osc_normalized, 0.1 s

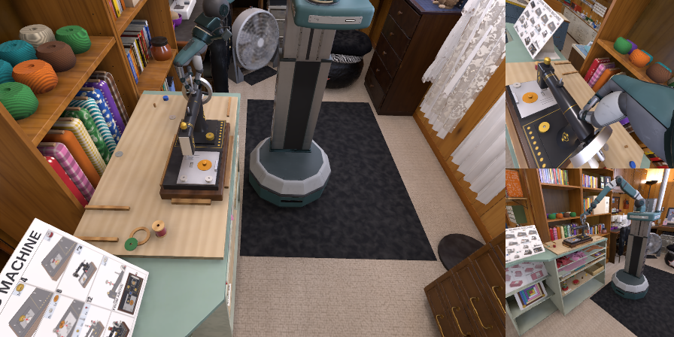R 546 -456 1117, 23 8 -97, 46 -89 3, 0, tips 16 39 123, 16 55 124, 7 45 62. Base. Camera 1306 -270 1606, -66 1 -75, -1 100 2

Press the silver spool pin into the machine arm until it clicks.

[0.001, -0.001, 0.012, 0.000, 0.000, 0.000, 1.00, 0.000, -0.019, 0.000, 0.000, 0.019, 0.000, 0.000, 0.000, 0.000, 0.000, 0.000, 0.000]
